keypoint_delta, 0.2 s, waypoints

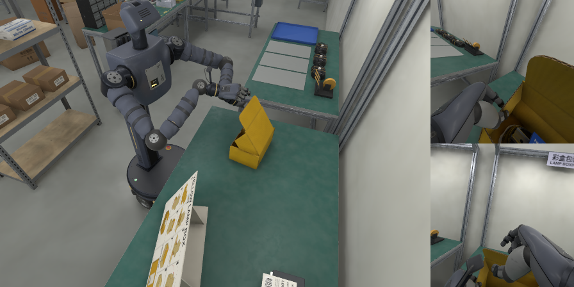R 154 696 988, 68 67 29, 73 -57 -38, 27, tips 15 17 124, 15 76 126, 6 43 74, -10 41 66, -21 39 60. L 243 864 1025, 47 60 -65, -82 1 -58, 0, tips 16 -40 124, 17 -54 125, 6 -45 63, -10 -43 56, -22 -42 51. Base. Camera 1797, 2 72 69, 100 -2 0

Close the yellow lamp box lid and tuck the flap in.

R501502499497502502504497498t500500500i500499500m500500499r500500500l500501499 L501503497491504497499504502t499475489i505528485m500500500r500501501l500500500 B500500500
